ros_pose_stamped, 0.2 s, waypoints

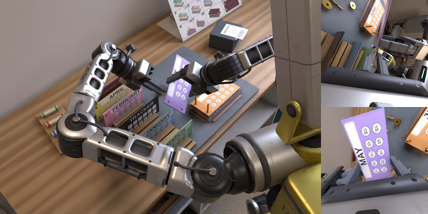R 441 118 190, 53 47 -71, -29 -69 -67, 85. L 436 189 213, -28 -67 -69, -55 -48 69, 15. Base. Camera -220 398 956, 61 -19 -77, -35 -94 -5
right_pose: {position: {x: 0.4414, y: 0.1176, z: 0.1900}, orientation: {x: -0.894, y: 0.235, z: -0.211, w: 0.318}}
right_gripper: {position: 0.0849}
left_pose: {position: {x: 0.4364, y: 0.1890, z: 0.2132}, orientation: {x: 0.860, y: -0.324, z: -0.013, w: 0.394}}
left_gripper: {position: 0.0149}
base: {forward: 0.0000, left: 0.0000, turn_left: 0.000}

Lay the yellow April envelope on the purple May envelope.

right_pose: {position: {x: 0.4450, y: 0.1024, z: 0.1837}, orientation: {x: -0.899, y: 0.270, z: -0.193, w: 0.285}}
right_gripper: {position: 0.0749}
left_pose: {position: {x: 0.4658, y: 0.2350, z: 0.2126}, orientation: {x: 0.871, y: -0.378, z: -0.012, w: 0.313}}
